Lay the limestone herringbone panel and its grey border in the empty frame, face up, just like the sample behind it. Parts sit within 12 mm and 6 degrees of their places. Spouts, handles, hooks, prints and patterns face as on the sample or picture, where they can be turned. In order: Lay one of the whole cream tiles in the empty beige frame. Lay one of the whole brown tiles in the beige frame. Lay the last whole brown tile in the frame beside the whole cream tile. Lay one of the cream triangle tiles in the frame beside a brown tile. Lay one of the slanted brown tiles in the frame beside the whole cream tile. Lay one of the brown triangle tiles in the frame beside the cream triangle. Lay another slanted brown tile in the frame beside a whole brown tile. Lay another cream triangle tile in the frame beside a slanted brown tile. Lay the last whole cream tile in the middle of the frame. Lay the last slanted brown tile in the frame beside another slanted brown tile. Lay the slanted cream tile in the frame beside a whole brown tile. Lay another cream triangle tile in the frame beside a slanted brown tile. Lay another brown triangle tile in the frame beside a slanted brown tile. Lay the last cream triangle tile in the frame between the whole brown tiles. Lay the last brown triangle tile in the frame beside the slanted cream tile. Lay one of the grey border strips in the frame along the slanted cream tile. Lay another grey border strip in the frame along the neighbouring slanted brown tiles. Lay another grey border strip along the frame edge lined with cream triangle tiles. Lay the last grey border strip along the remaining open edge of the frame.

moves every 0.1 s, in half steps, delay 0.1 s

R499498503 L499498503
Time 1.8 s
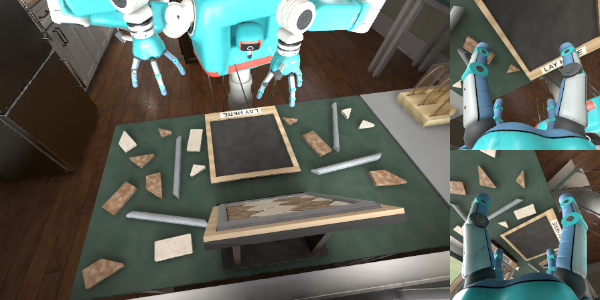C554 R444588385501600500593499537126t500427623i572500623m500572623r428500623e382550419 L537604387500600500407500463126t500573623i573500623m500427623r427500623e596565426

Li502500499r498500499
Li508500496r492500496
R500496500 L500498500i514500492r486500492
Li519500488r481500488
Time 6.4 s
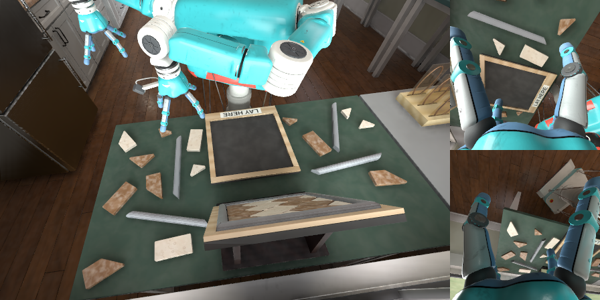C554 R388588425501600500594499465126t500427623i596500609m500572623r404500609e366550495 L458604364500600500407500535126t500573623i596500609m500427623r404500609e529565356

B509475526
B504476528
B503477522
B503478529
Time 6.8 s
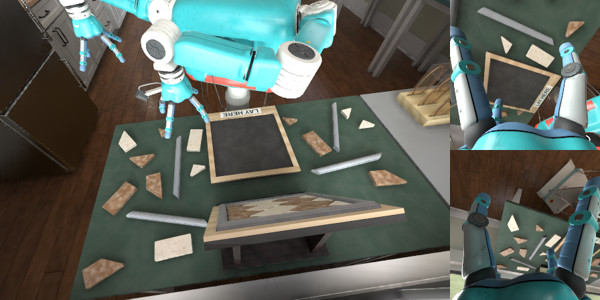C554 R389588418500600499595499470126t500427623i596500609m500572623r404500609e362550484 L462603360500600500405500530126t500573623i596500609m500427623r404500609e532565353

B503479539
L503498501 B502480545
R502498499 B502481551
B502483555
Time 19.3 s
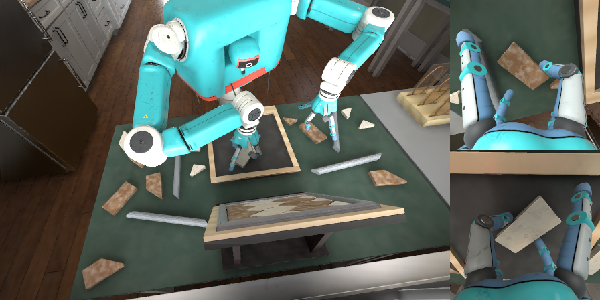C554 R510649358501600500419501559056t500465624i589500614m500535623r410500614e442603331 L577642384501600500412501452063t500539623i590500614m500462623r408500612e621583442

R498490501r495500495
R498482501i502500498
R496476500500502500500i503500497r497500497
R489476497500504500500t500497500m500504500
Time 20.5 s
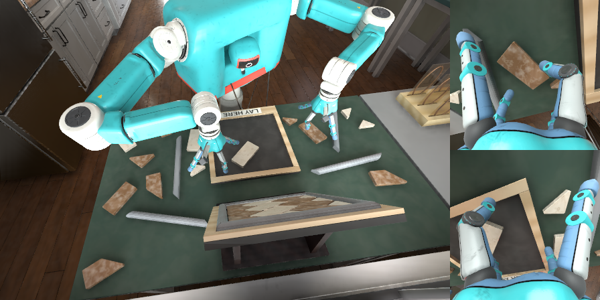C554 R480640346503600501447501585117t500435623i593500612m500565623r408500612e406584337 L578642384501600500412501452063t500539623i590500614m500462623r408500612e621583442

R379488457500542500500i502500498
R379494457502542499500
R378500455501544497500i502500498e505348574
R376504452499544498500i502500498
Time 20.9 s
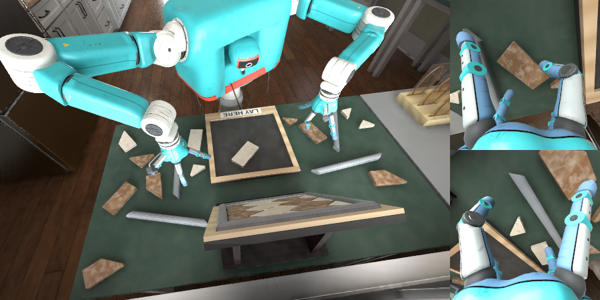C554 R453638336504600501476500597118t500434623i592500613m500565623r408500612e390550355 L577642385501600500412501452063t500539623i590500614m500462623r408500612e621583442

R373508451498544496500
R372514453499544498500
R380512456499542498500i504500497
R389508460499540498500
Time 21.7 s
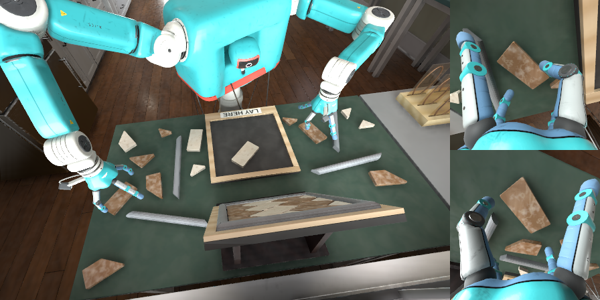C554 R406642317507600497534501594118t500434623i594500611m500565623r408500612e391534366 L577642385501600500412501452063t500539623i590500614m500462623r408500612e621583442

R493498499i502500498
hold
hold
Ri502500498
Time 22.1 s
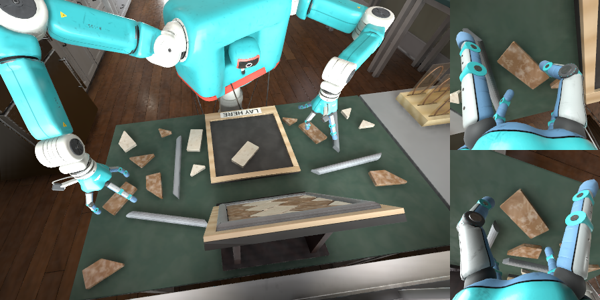C554 R403642317507600497537500593118t500434623i592500612m500565623r408500612e391535366 L578642385501600500412501452063t500539623i590500614m500462623r408500612e621583442

Ri504500496
hold
hold
R500496500 L498510501500498500500
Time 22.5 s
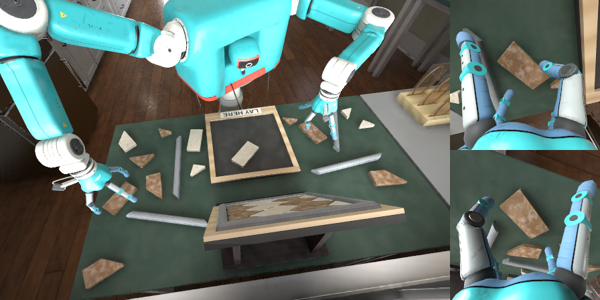C554 R403642317507600497537501593118t500434623i592500612m500565623r408500612e391535366 L578642385501600500412501452063t500539623i590500614m500462623r408500612e621583442

L498524501
L501534502
L501536502500498500500
L498530501
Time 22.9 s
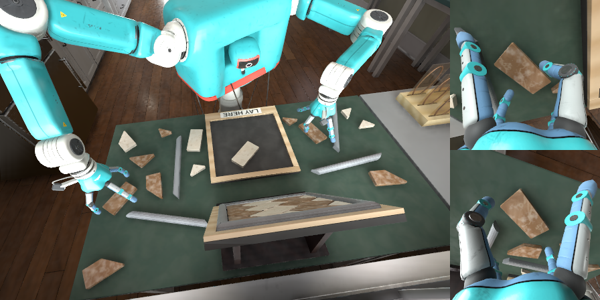C554 R404642317507600497536501593118t500434623i592500612m500565623r408500612e391535366 L577646385501600500412501452063t500539623i590500614m500462623r408500612e620586442

L500522500500500500500t500495500i506500494m500505500
L500510500t500488500m500512500
Lt500488500m500512500
Lt500497499m500504499
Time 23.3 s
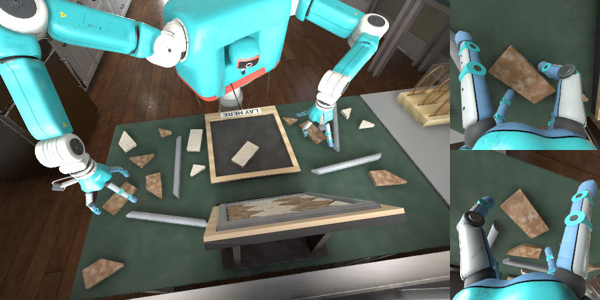C554 R404642316507600497536501593118t500434623i592500612m500565623r408500612e391535366 L578652385501600500413501451055t500534623i591500613m500466623r408500612e620589442

Lt500496498i502500498m500507497r498500498
Li499500500m500508497r501500500
Lt500493499i499500501m500509498r502500501
L498486501i499500501m500508498r501500501
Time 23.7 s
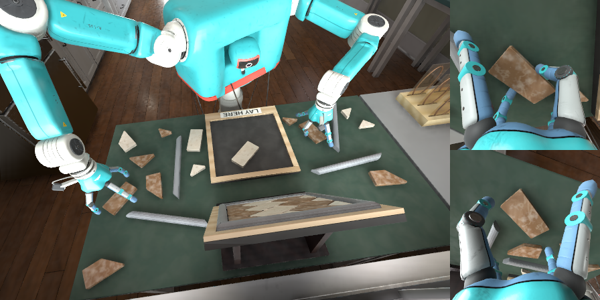C554 R404642316507600497536501593118t500434623i592500612m500565623r408500612e391535366 L578652385501600500413501451048t500531623i591500613m500470623r409500613e620589442

L500476500r500500499
L500468500t500494498r499500499
L501466502
L498468501500502500500i499500500r504500503
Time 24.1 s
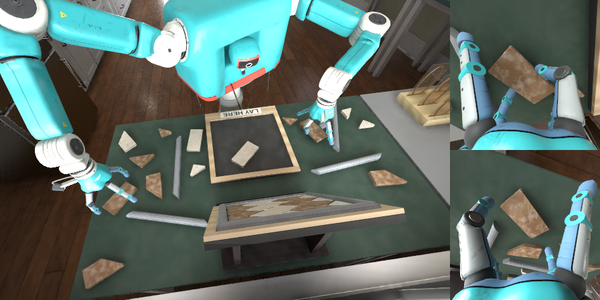C554 R404642316507600497536501593118t500434623i592500612m500565623r408500612e391535366 L577648384501600500413500451048t500530624i589500614m500469623r412500615e620587442

L496472502500504500500
L492476502500510500500
L488482502500520500500i496500502r501500501
L479488502500532500500i495500503
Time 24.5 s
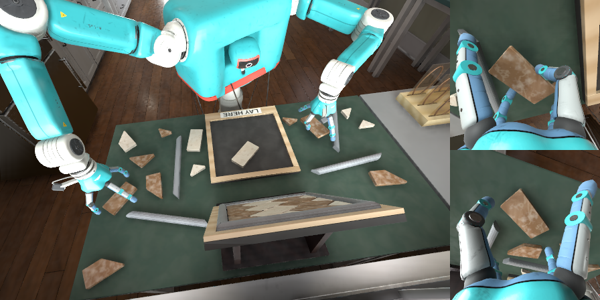C554 R404642316507600497536501593118t500434623i592500612m500565623r408500612e391535366 L577643385501600500411500455048t500530623i588500615m500469623r415500617e620584442

L470494502502542499500r498500499
L462494504500554500500i497500502r497500498
L455490505500564500500
L453490504500570500500
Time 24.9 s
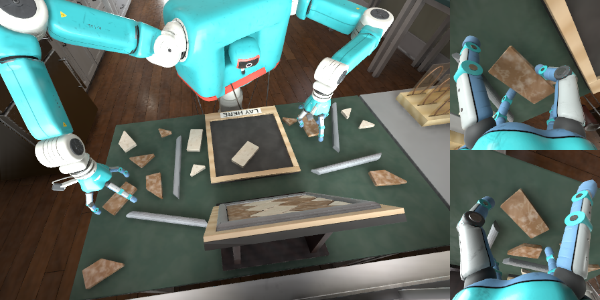C554 R404642316507600497536501593118t500434623i592500612m500565623r408500612e391535366 L571642385501600500401501484048t500530623i583500618m500469623r414500617e618583439

L450490503500572500500
L451490505500572500500
L451490505501572502500
L451492505501574502500
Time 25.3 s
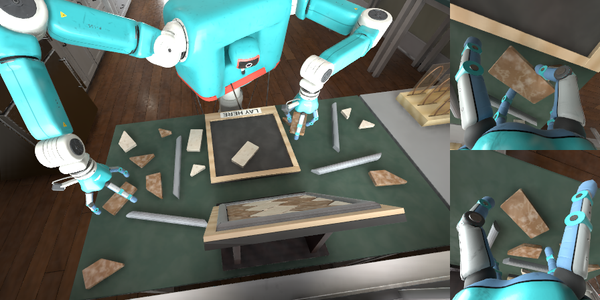C554 R404642316507600497536501593118t500434623i592500612m500565623r408500612e391535366 L561640385501600500405501531048t500530623i583500618m500469623r412500615e614581433

L450492503500574500500
L450496503500572500500
L451498505498572501500
L451500505498574501500
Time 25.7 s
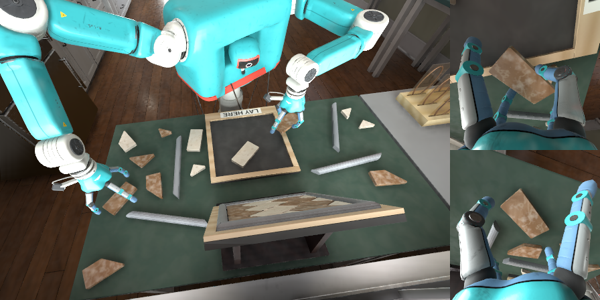C554 R404642316507600497536501593118t500434623i592500612m500565623r408500612e391535366 L549639386501600500441500581048t500530623i583500618m500469623r412500615e608580428

L451502505500574500500
L450504503500572500500
L451504505500572500500
L453502504500570500500
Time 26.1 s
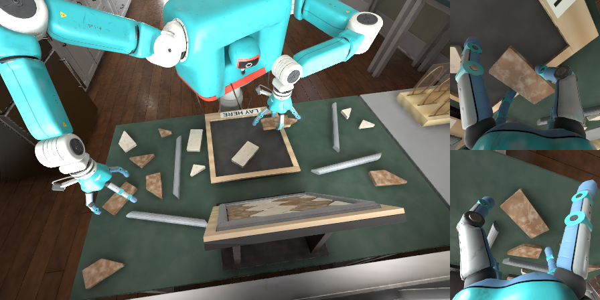C554 R404642316507600497536501593118t500434623i592500612m500565623r408500612e391535366 L539641387501600500493500600048t500530623i583500618m500469623r412500615e601580423

L454502503500568500500
L459500503500558500500
L466500504501548502500
L477498503501536502500
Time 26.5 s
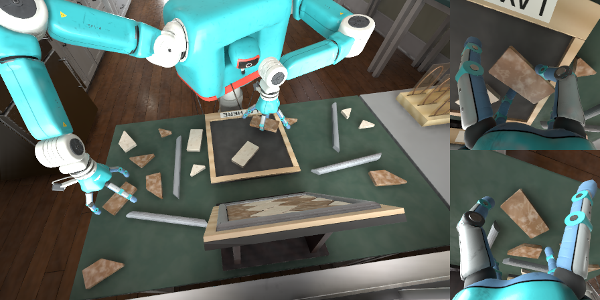C554 R404642316507600497536501593118t500434623i592500612m500565623r408500612e391535366 L529642387501600500541500591048t500530623i583500618m500469623r412500615e593579418

L485496501498526501500
L492496502497514499500
L495498503500506500500
hold
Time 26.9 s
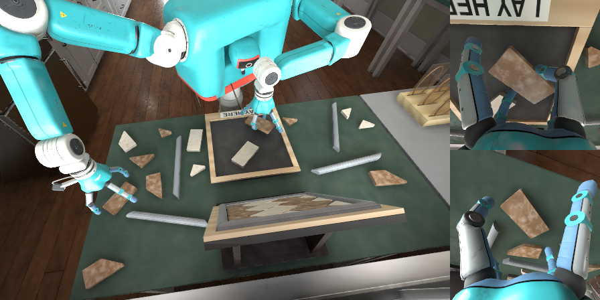C554 R404642316507600497536501593118t500434623i592500612m500565623r408500612e391535366 L525642388500600500559500581048t500530623i583500618m500469623r412500615e590579417

L498496501500500500500
hold
hold
hold
R499510503 L502506499
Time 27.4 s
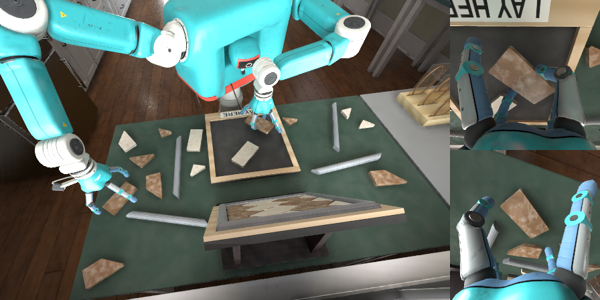C554 R404642316507600497536501593118t500434623i592500612m500565623r408500612e391535366 L525642388500600500560500580048t500530623i583500618m500469623r412500615e590579417

R499524503 L502516499
R497534504500502500500 L502522499
R498538501 L500520500
R498532501 L501516502
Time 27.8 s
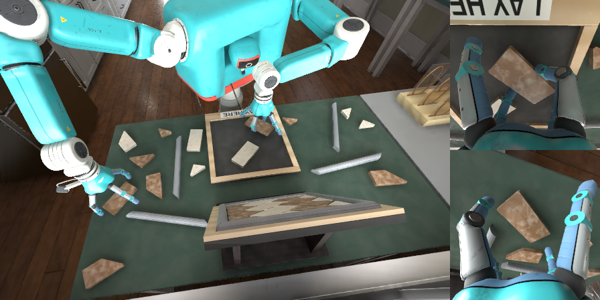C554 R403647317507600497537501593118t500434623i592500612m500565623r408500612e390537364 L525645387500600500560500580048t500530623i583500618m500469623r412500615e590581417

R500522500t500505500m500496500 L500510500
R501512502t500512500m500488500 L500504500
R499502503t500512500 L499502503t500496499m500506499
Rt500509500m500490500 L499500503t500499500m500502500
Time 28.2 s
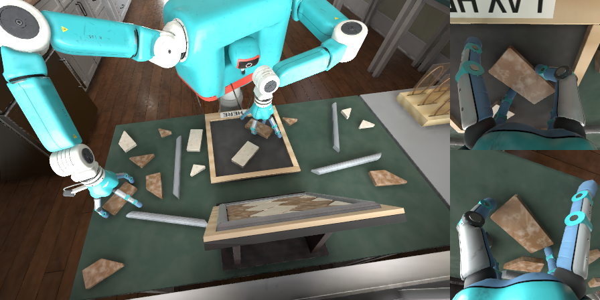C554 R403653317507600497537501593109t500439623i592500612m500562623r408500612e389542362 L525649387500600500560500580048t500530623i583500618m500469623r412500615e590583417

Rt500497501m500497501 Lt500501500m500499500
Rt500499501i502500498m500492501r498500498 Lt500502500m500498500
Rt500500501i499500500r501500500 Lt500503500m500497500
Rt500506500i499500501m500492500r502500501 Lt500503500m500497500
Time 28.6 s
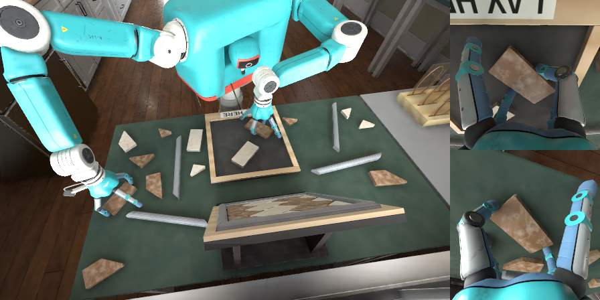C554 R403653317507600497537501593104t500441623i592500612m500558623r408500612e389541362 L525649388500600500560500580050t500532624i583500618m500468624r412500615e590583417

Rt500508500i499500501r501500501 Li504500498r498500498
L500498500i509500495r495500496
Rt500506500r499500499 Li510500493r494500495
Ri499500501m500491501 Li509500493r493500494
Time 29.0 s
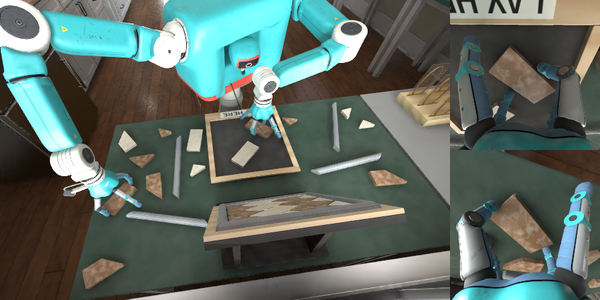C554 R403653317507600496537501593102t500441623i590500614m500557623r412500615e389541362 L525649387500600500560500580056t500535624i586500616m500465624r412500615e590583417

Rt500505501 L501496502r494500495
Rr502500501 L501484502i504500497r497500497
R500496500r503500502 L501472502r497500497
R500486500 L513464507i501500499r498500498e513488504
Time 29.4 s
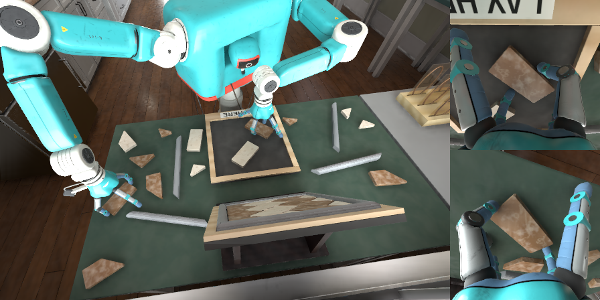C554 R403653317507600497537501593102t500441623i589500615m500557623r412500615e389541362 L525649388500600500560500580057t500535624i594500610m500465624r407500611e590582417

R500476500m500492500r504500502 L530460518500498500500
R501468502 L563458535500492500500
R501466502 L591460550500488500500i502500498r499500499
R502466504500498500500 L605472559500488500500
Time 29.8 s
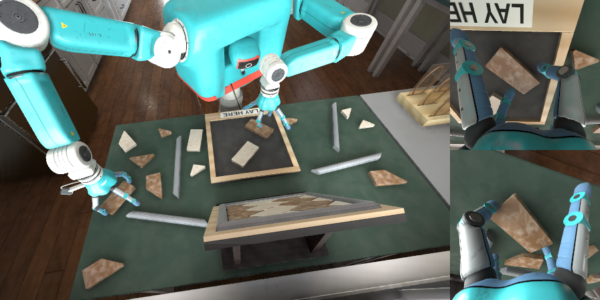C554 R403649317507600497537500593102t500441623i589500615m500556623r416500618e390539363 L533640391501600500558500582057t500535624i594500611m500465624r405500609e598578421

R507470505 L608484561502488499500
R521476510500494500500 L607498559502486499500
R537482515500488500500 L599508557502488499500i503500497
R558488526501480502500 L573508541500492500500
